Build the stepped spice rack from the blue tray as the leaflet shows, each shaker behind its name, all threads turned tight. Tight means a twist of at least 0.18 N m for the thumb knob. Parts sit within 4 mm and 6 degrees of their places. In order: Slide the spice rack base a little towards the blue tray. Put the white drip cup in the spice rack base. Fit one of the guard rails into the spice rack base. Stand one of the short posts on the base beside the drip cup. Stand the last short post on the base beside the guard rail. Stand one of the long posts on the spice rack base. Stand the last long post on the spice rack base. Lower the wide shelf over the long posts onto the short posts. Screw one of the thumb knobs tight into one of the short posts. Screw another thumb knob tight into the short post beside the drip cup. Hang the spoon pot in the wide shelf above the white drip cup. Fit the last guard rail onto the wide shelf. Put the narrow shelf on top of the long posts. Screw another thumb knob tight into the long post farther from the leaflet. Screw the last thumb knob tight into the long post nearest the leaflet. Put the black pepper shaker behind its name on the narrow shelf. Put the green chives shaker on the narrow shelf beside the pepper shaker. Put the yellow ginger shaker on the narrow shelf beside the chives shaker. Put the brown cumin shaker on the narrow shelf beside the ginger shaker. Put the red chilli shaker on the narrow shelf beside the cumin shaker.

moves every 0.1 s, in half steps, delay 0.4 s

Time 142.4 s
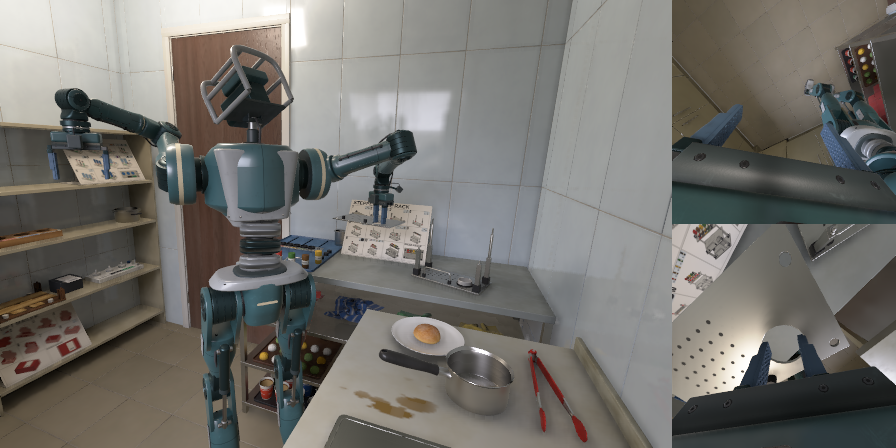C513 R550570588500600502554502416038e551492515 L315523491499600500590501544110e346489557

R532494486500502500500e506670489
R534492486e497666510
R536492487500502500500e489640523
R536492487e488598527
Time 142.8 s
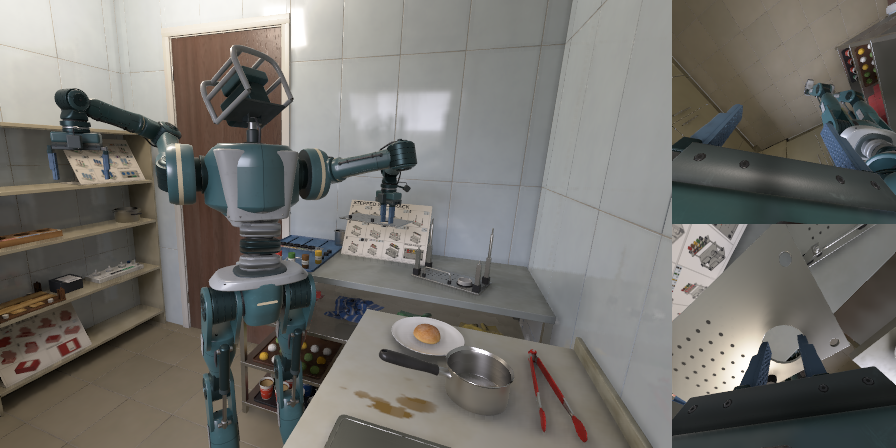C513 R557568585500600502553501415038e553511508 L315523491500600500590500544110e346489557

R536492485502504500500e490556517
R553490479e495518503
R577486470500504500500e501494496
R590486464e505476493
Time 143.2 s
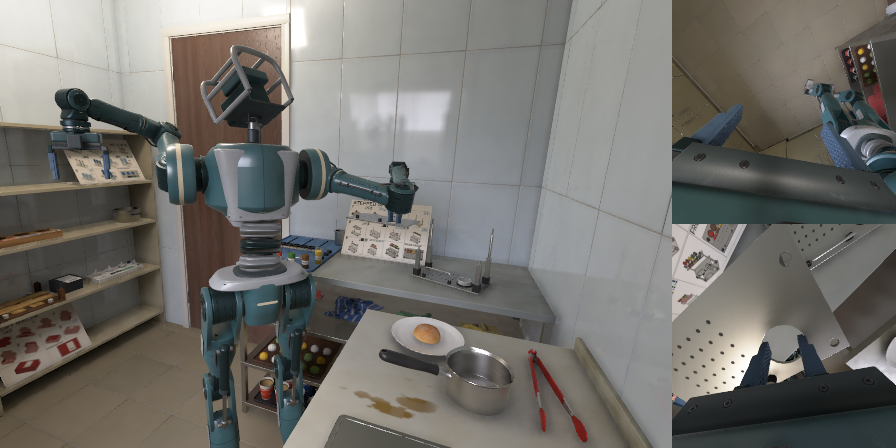C513 R565567581500600501552501415038e551540512 L315522492500600500590500544110e346489557

R594486464502502500500e508446483
R594484464502504498500e511420479
R596482465e513418492
R597484467500502498500e515438510
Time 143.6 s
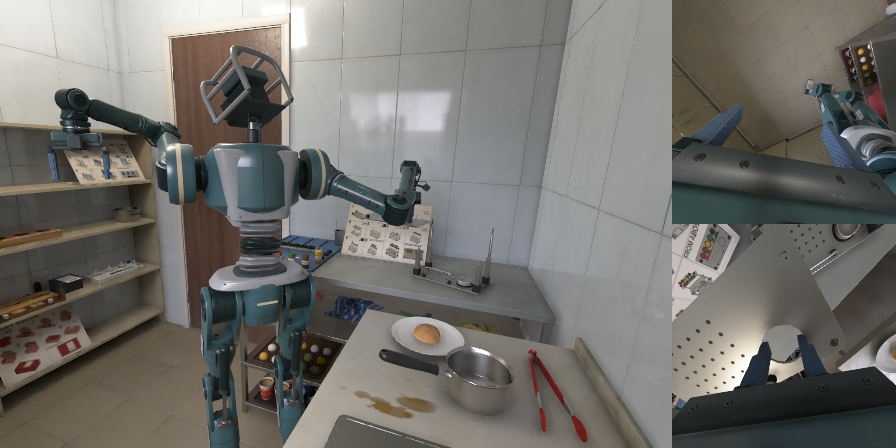C513 R578565576500600501550501413038e551540512 L315523491500600500590500544110e346489557

R599484469502504498500e518462529
R601488469502504498500
R601492469
R595498472500502498500
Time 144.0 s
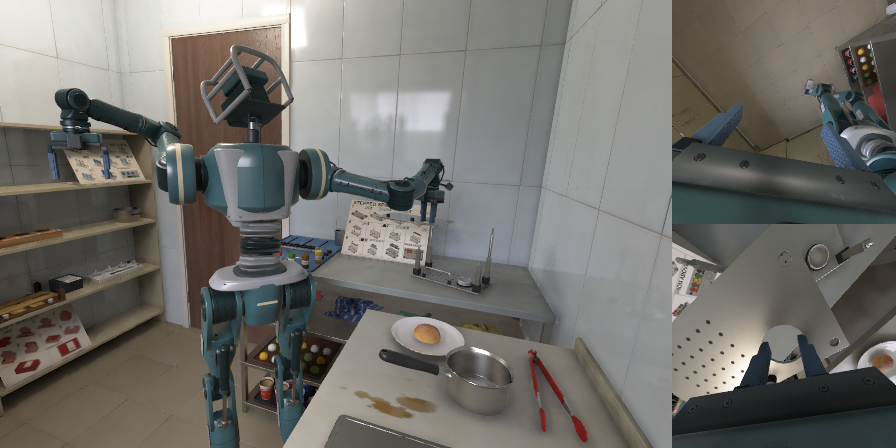C513 R599563568500600501548501412038e554525511 L315523491500600500590500544110e346489557

R584504477
R567506483500502498500
R544504490
R523502495
